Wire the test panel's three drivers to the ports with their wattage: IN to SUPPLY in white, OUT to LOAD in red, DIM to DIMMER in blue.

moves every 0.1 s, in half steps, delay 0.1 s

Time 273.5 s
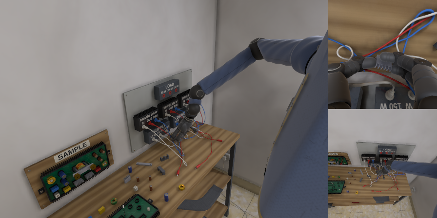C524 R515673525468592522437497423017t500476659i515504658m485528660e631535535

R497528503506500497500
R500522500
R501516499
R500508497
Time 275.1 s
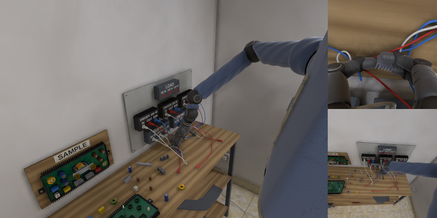C524 R515678525470592525437500423017t500477658i515504658m485529660e627537535

R494480500
R494482503
R493484504
R493486504
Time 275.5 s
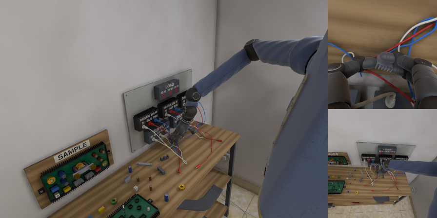C524 R513674527470592524437500423017t500477658i515504658m485529660e627535535

hold
hold
hold
R499490496501508501500
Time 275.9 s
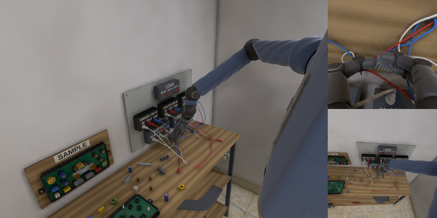C524 R513673527470592524437500423017t500477658i515504658m485529660e626534535

R500486494501518501500
R500488492500522500500
R499492493500522500500e476498501
R497496494500522500500
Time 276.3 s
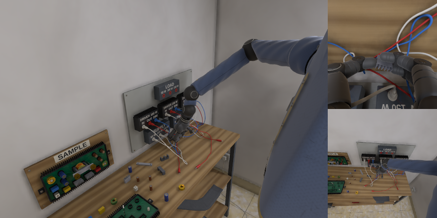C524 R513672526473592529426499433017t500477658i515504658m485529660e623534535

R496498496500522500500
R494500497501522499500
R496504498501518499500
R494508500500510500500
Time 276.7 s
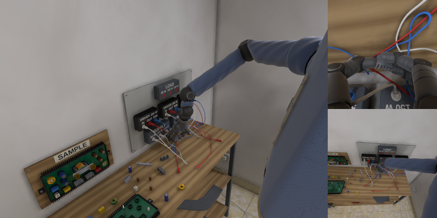C524 R512672526478592533417500445017t500477658i515504658m485529660e617536534

R494512503
R494512503
R496510501501500499500
R497506500
